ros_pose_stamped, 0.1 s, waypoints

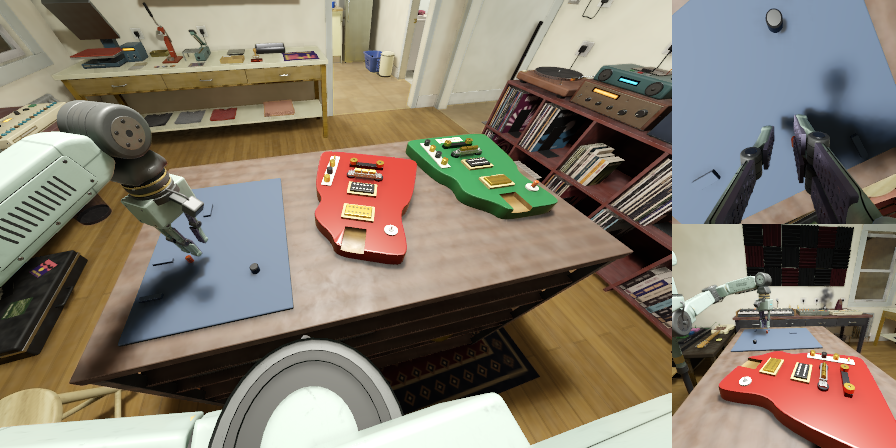R 593 207 80, 0 -1 -100, -84 55 0, 21. Base. Head -14 48. Camera 232 -19 466, 65 -16 -74, -24 -97 0
pose: {position: {x: 0.5932, y: 0.2068, z: 0.0800}, orientation: {x: 0.475, y: -0.880, z: 0.002, w: 0.002}}
gripper: {position: 0.0212}
base: {forward: 0.0000, left: 0.0000, turn_left: 0.000}
head: {pan: -0.243, tilt: 0.838}

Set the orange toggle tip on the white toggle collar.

pose: {position: {x: 0.5969, y: 0.2309, z: 0.0701}, orientation: {x: 0.471, y: -0.882, z: -0.002, w: -0.002}}
base: {forward: -0.0002, left: 0.0004, turn_left: 0.000}
head: {pan: -0.229, tilt: 0.838}
